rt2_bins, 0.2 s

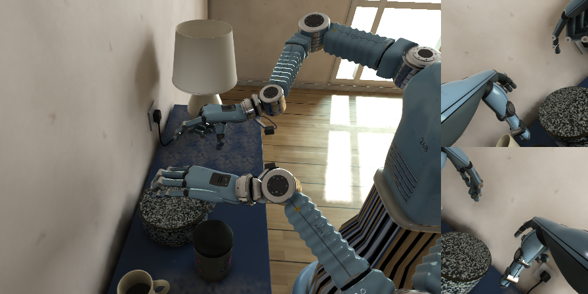R 642 -88 228, 34 7 -94, 92 18 35, 72, tips 16 23 126, 16 155 127, 7 69 81, -9 63 71, -21 60 62. L 648 128 229, 35 -8 -93, -92 17 -36, 108, tips 16 -23 126, 25 -155 127, 7 -155 127, -11 -156 122, -28 -155 103. Camera 543 591 776, 4 -77 -64, -100 -7 2

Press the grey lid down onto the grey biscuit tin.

0 121 123 134 128 119 128 84 128 128 128 128 128 128 128 128 128 128 128 128 128 128 128 121 132 134 128 119 128 0 128 128 128 128 128 128 128 128 128 128 128 128 128 128 128
